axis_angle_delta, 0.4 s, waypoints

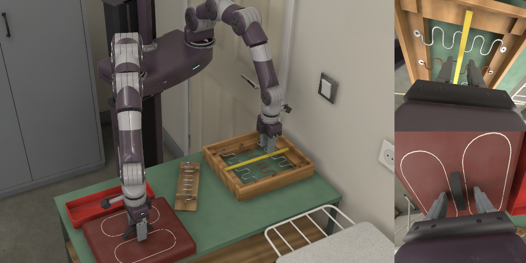R 480 -533 68, -1 0 -100, -95 32 1, 62. L 520 73 81, 1 1 -100, 94 -33 1, 36. Base. Camera 1394 -1227 1257, -56 59 -58, 72 69 1

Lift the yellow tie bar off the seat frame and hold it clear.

right position: 0.1 0.8 2.6
left position: -0.1 0.0 -1.4; rotation: -0.88 0.41 -0.23 0.1
base: 0.0 0.0 0.0
